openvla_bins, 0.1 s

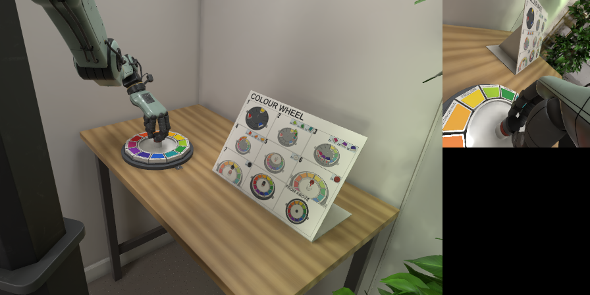R -234 -44 1211, -4 89 46, 78 32 -54, 14, tips 8 39 146, 31 75 150, 7 69 148, -13 52 67. Base. Camera 615, 5 -88 -47

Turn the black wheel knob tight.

128 128 128 128 128 128 32 128 126 128 129 129 128 128 130 128 128 128 128 128 128 128
